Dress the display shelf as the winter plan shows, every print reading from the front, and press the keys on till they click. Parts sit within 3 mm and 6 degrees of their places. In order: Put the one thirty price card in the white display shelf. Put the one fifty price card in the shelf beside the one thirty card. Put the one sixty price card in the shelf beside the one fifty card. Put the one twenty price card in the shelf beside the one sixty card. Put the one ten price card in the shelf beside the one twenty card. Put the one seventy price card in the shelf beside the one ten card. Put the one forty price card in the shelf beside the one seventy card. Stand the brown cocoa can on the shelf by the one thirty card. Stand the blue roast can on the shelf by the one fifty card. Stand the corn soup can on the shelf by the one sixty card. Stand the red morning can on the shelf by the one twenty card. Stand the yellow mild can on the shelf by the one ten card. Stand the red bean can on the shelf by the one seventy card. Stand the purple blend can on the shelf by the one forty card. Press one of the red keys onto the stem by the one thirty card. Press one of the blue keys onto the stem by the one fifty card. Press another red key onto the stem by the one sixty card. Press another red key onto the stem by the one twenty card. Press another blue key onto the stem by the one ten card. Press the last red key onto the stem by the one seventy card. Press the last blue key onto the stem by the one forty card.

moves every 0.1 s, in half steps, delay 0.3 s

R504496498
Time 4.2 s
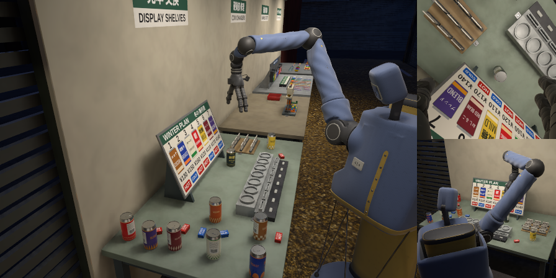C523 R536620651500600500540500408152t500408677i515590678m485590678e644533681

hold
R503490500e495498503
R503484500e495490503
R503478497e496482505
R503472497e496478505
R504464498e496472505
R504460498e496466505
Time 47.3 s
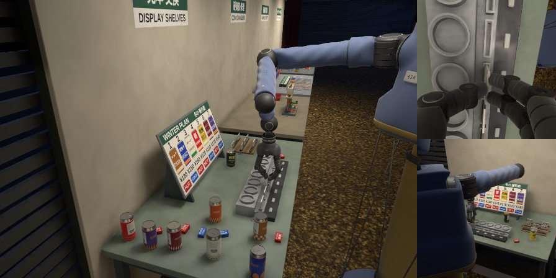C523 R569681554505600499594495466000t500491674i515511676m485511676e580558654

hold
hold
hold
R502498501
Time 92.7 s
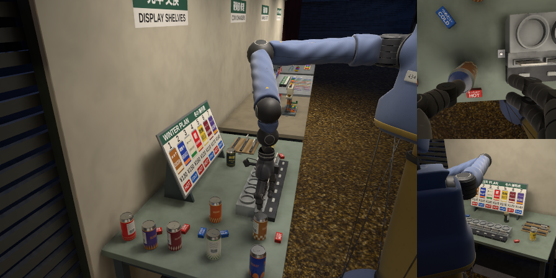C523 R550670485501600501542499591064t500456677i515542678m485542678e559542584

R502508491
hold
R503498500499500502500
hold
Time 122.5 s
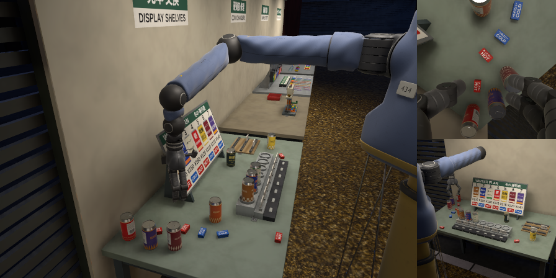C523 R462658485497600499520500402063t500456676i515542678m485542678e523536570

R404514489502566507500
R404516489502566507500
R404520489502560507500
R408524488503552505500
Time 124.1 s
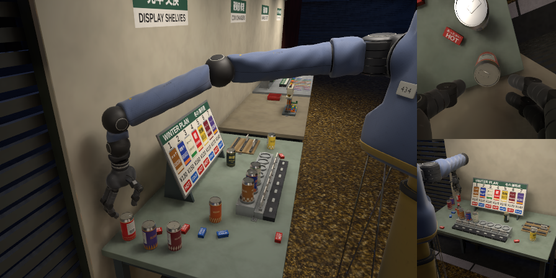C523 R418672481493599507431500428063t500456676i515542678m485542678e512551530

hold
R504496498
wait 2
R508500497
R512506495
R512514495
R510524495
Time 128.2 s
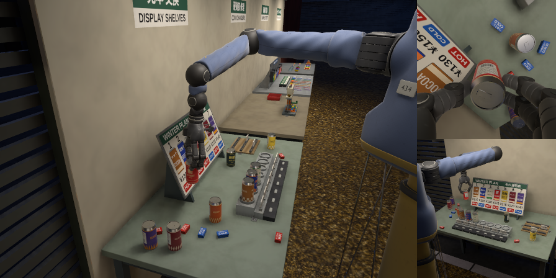C523 R487644526490599495551501414043t500468676i515533678m485534678e558531617

R606486570501444498500
R608486571501444496500
R608488568500446497500
R609488569501448498500e626528549
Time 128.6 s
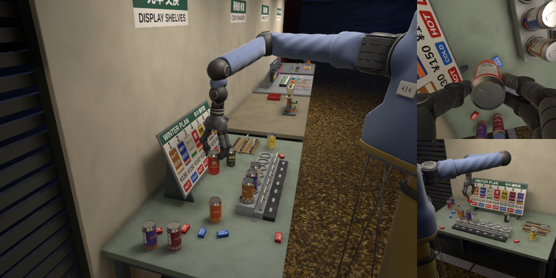C523 R510643541493599491583501444043t500468676i515533678m485534678e582536634

R608488571501450498500e630532545
R606490570500452497500e629528536
R606506570500454497500e627528527
R602526566501458498500e627524521
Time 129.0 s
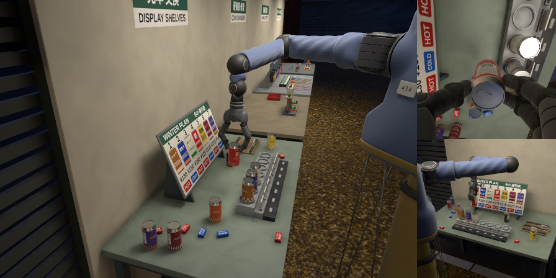C523 R533640557497599490598501482043t500468676i515533678m485534678e610542645

R579558549501464498500e590512511
R555584534501468498500e551504504
R530584520501474498500e520502501
R512570508501482498500
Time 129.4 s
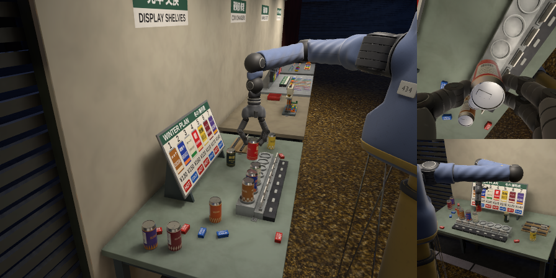C523 R555644572501599489599501515043t500468676i515533678m485534678e636547650

R504548498500490500500
R503528500e493488499
R504510498
hold
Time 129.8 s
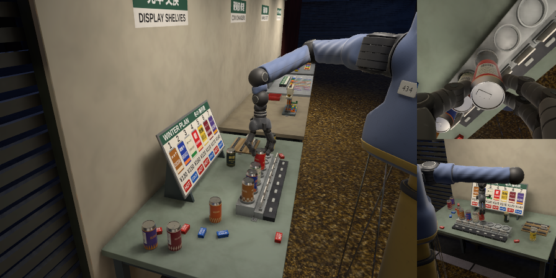C523 R561662576504599490594500533043t500468676i515533678m485534678e636546650

hold
hold
hold
hold
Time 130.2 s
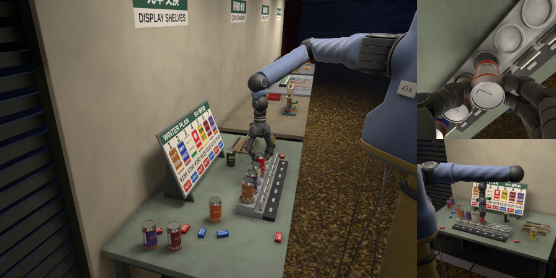C523 R562665576503599490594500533043t500468676i515533678m485534678e636545650

R500498497
R500498497500498500500
R500498497
hold
hold
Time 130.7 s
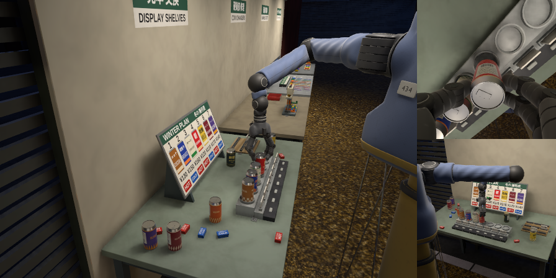C523 R561665576503599490594500533043t500468676i515533678m485534678e635545650

hold
R502498501
R500498503e502488501
R499498504
R499500504
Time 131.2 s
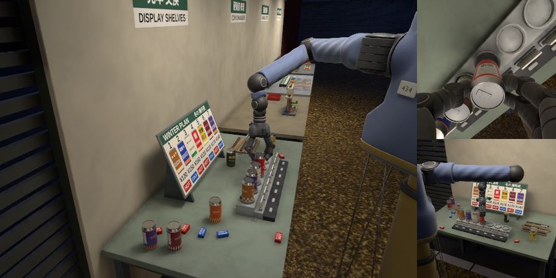C523 R561665576504599490594500534043t500468676i515533678m485534678e635544650

R497500503
R497500503
R499502502e494486500
R503506500e493486499
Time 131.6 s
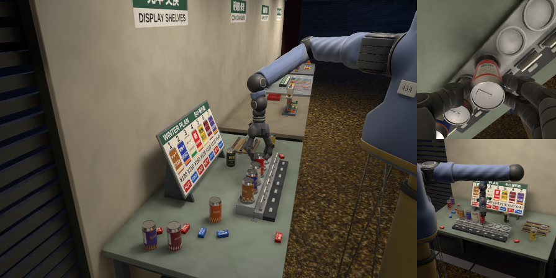C523 R560666577504599490594500534043t500468676i515533678m485534678e634543650

R504508498e500500500
R503506497e498502499
R503508497
R501508498m500493499
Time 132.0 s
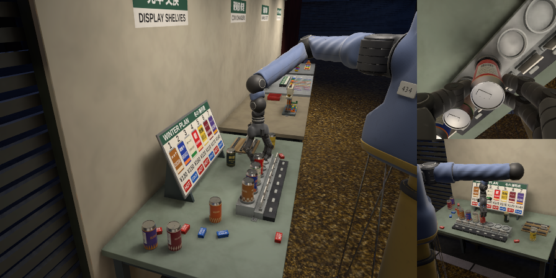C523 R560667578504599490594500534043t500468676i515533678m485534678e633541650

R503506500t500504499i500496499m500497499
Rt500499500i500501500m500501500
Rt500498500i500502500m500502500
Rt500497500i500503500m500503500
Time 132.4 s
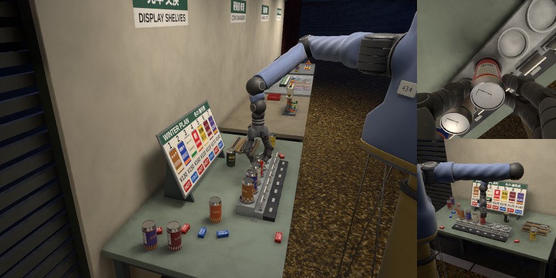C523 R560670577504599490594500534043t500468676i515533678m485534678e632541650

Rt500497500i500504500m500504500
Rt500495500i500504500m500504500
Rm500502500
hold
hold
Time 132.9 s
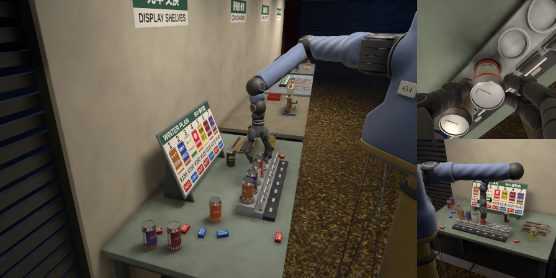C523 R560670577504599490594500534052t500463676i515537678m485538678e632541650

R501494498
R501478498
R504460501t500495500i500504500m500504500
R511450515
R518448534502498501500e550478506
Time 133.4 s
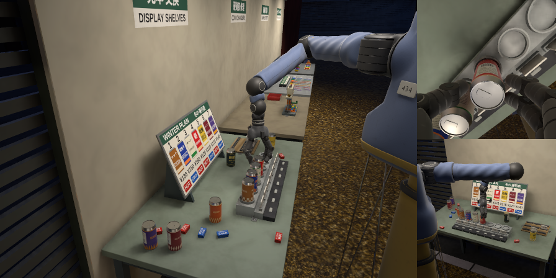C523 R560669577504599490594500534055t500461676i515538678m485539678e632541650

R530462570503496500500e571474506
R541482600503494500500e595482502
R545494614502492501500e605486500
R546500615503490500500e589486497
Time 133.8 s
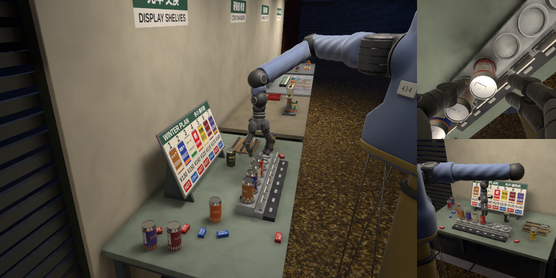C523 R562659583503600491594500535063t500456676i515542678m485542678e644537651

R545504614504490501500e580488495
R543508613506490502500e573486491
R545510614506490502500e566486490
R542508614504490501500e557492491
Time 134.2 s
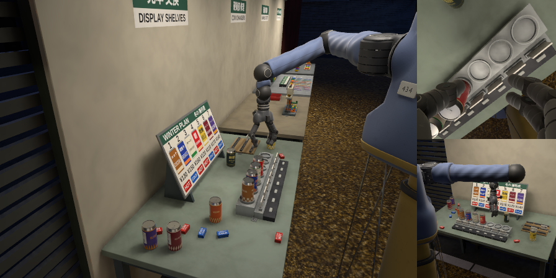C523 R571658609503600492591500541064t500456676i515542678m485542678e666534651

R542508614504488501500e546486492
R543514613506488502500e533490492
R542514612506490502500e532490493
R542514612506490502500e521494494
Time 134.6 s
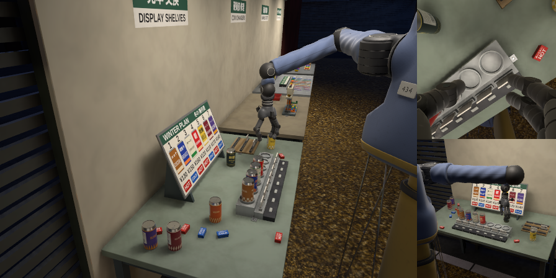C523 R581660635502600495587501548064t500456676i515542678m485542678e679531648

R542514612504490501500e515492497
R542516612504492501500e507498498
R538518606504492501500e496500502
R533520597504494501500e492508503
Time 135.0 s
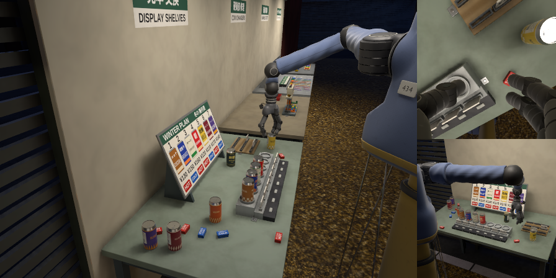C523 R591664662501600497583500556064t500456676i515542678m485542678e686529646

R527518573504496501500e486506504
R515520547
R507514522
R500510506502500501500
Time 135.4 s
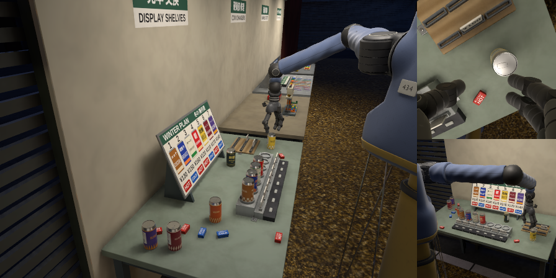C523 R600668685500600499580501560064t500456676i515542678m485542678e686529646

hold
R500500497
hold
hold
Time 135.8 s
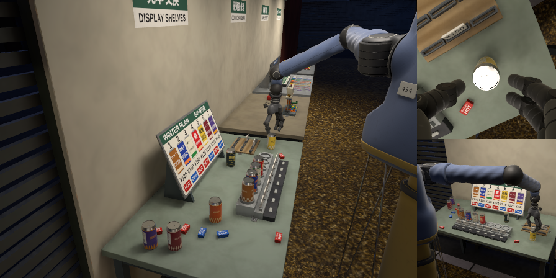C523 R601672690499600500579501561064t500456676i515542678m485542678e686529647

hold
hold
R497496495
hold
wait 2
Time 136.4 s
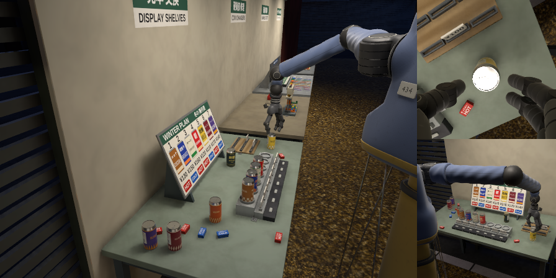C523 R601672690499600500579501561064t500456676i515542678m485542678e686530647

R494500500e483516504
R492506503e479518506
R492512503e476518506
R493520502501498498500t500503500i500498500m500498500e475516508
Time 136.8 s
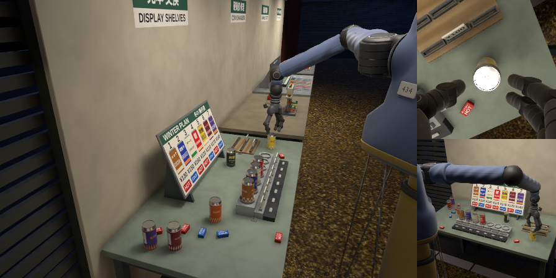C523 R601672690499600500579501561064t500456676i515542678m485542678e685530647

R494530498e478526507
R497532497500500500500i500497500m500497500e478522507
R500526497t500502500e479518506
R500516497t500505499i500496499m500495499e480518504
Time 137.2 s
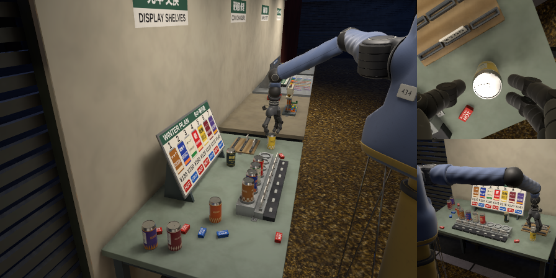C523 R599677691500600500579500562061t500458676i515541678m485541678e683533648

R498508496t500507500i500493500m500493500e486516504
R500502497t500504500i500495500m500495500e486508504
R500500497t500504500i500496500m500496500
Rt500504500i500495500m500495500
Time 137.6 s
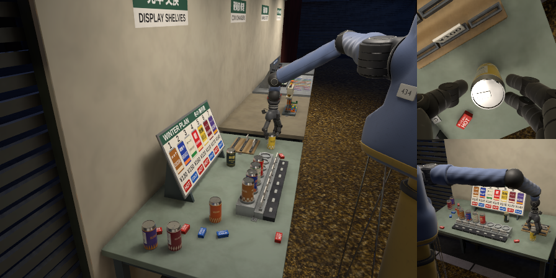C523 R599682691500600500579500561052t500462676i515537678m485537678e681536648

hold
Rt500501500i500499500m500499500
Rt500504499i500498499m500497499
R500496497t500508498i500495499m500495499
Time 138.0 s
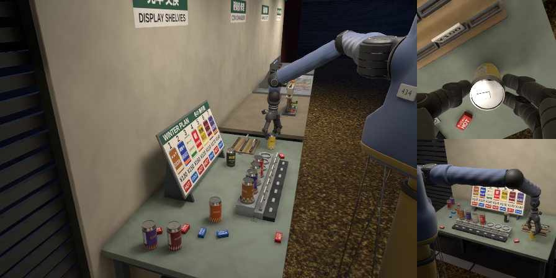C523 R599683691500600500579500561044t500466676i515532678m485532678e681536648

R500492497t500509497i500494498m500493498
R498476496t500510498i500493499m500492499
R496460489500504500500m500492498
R488442461500512500500e514492496
R479432432500520500500i500493498
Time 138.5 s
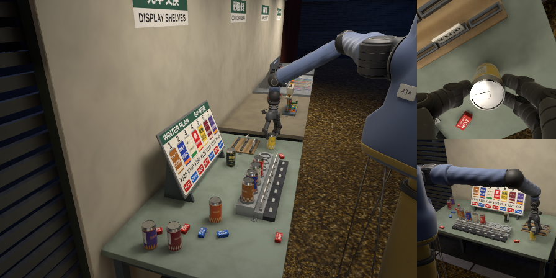C523 R599682691500600500579500561042t500467676i515532678m485532678e681535648

R467438403500528500500
R459452384500534500500e500510500
R454468375498538499500e493522505
R454478375498540499500e478524507
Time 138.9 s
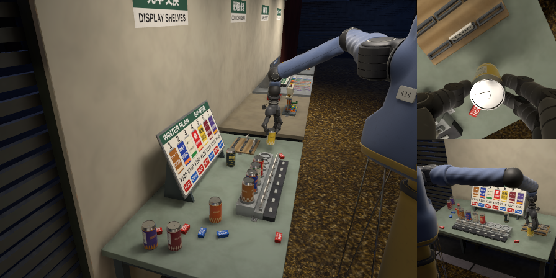C523 R596669681499600501586501552042t500467676i515531678m485532678e687531646

R454484375498542499500e468524510
R454488375498544499500e461528512
R454488372497544500500e450520513
R454490372497542500500e437522515
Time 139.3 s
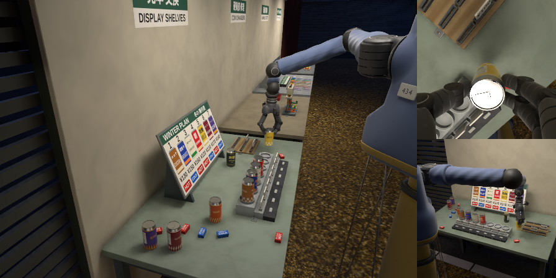C523 R587663654499600501597500525042t500467676i515531678m485532678e686535647

R456492373498540499500e425522515
R456496373498538499500e417524514
R458498380498532499500e413514513
R461502388500526500500e406508509
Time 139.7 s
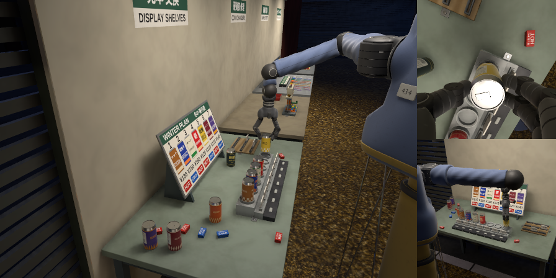C523 R577661627499600501600501491042t500467676i515531678m485532678e673540649

R470506414499520502500e418490504
R483510443497512500500e438478502
R495510469e465486501
R499508489
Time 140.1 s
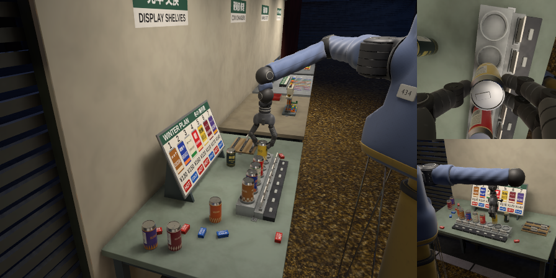C523 R568662601500600502595501469042t500467676i515531678m485532678e654540651

R501504498499502502500
hold
hold
hold
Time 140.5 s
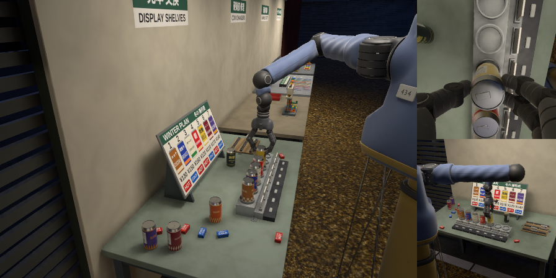C523 R566665596500600501594500465042t500467676i515531678m485532678e649538651

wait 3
R504498498
hold
R504496498
hold
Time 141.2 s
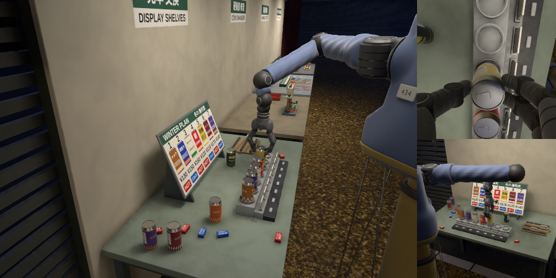C523 R566665596500600500594500465042t500467676i515531678m485532678e649538651

hold
R501500498
R501504498
R501506498
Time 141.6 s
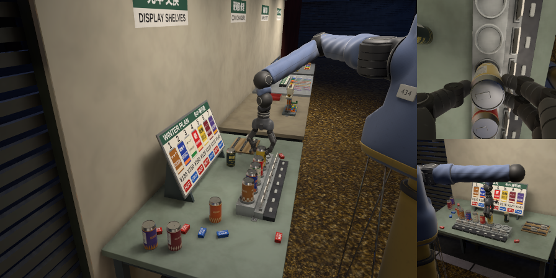C523 R566665596500600500594500465042t500467676i515531678m485532678e649538651

R503506497
R501508496
R500508497
R501508498
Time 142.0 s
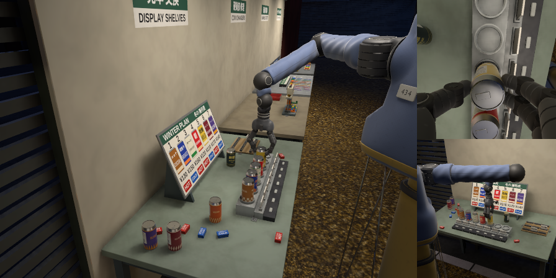C523 R567666596500600500594500465042t500467676i515531678m485532678e649538651

R504508498
R503508497t500506498i500496499m500495499
Rt500501500i500499500m500499500
R501498498t500499500i500501500m500501500
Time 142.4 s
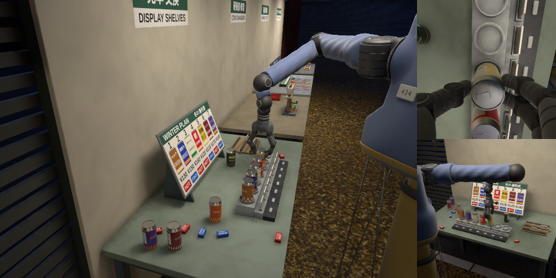C523 R566669596500600500594500465042t500467676i515531678m485532678e648538651

Rt500498500i500502500m500503500
Rt500497500i500504500m500504500
Rt500495500i500505500m500505500
Ri500505500
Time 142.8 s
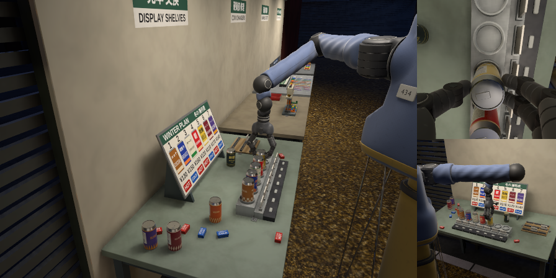C523 R567670596500600500594500465045t500466677i515532678m485533678e647538651

hold
hold
Rt500499500
hold
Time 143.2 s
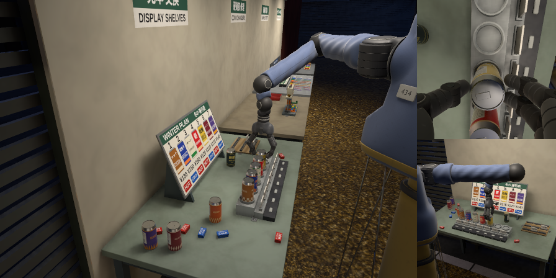C523 R567670596500600500594500465054t500461676i515537678m485538678e647538651

hold
R501478498
R501458496t500496500i500504500m500504500
R490442481500496500500
R474438462501492498500
R451454434501484498500m500502500
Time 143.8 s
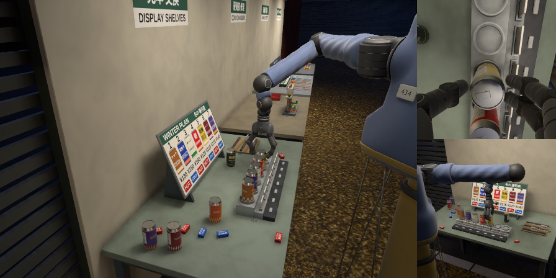C523 R566667596500600500594500465056t500460676i515538678m485538678e649537651

R430474409500478500500
R421488399501472498500
R421496396501470498500
R424500395500466500500
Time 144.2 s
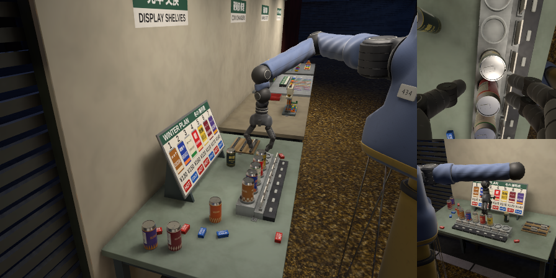C523 R559656585499600500596501473063t500457676i515542678m485542678e633537650

R427502398500464500500
R428502399499464502500
R425502400499462502500
R425506400500460500500e380512437
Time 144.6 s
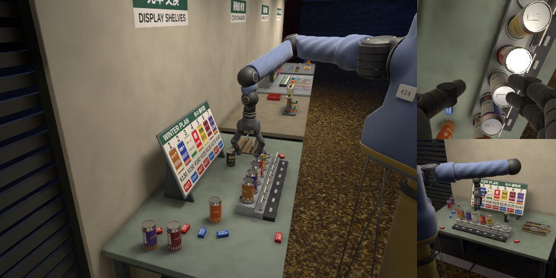C523 R541656563500600501600500498063t500457676i515542678m485542678e599541642

R427508401502460501500e384510430
R428508399500460503500e395506429
R428508399499458502500
R427506401499458502500
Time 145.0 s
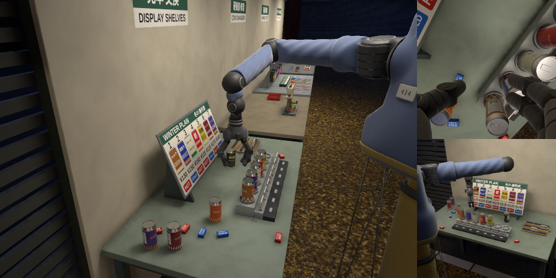C523 R523658541501600500596499527063t500457676i515542678m485542678e571544627

R427510401499460502500
R427510401500460503500
R428510399500460503500e420508406
R427510398499464502500e425506402
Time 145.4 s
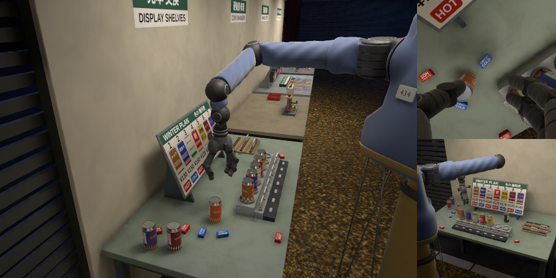C523 R506661518500600500582500557063t500457676i515542678m485542678e549546608

R427510398499466502500e433502403
R428514399499466502500e432476392
R428514402500470503500e435470385
R430512406500474503500e447488392
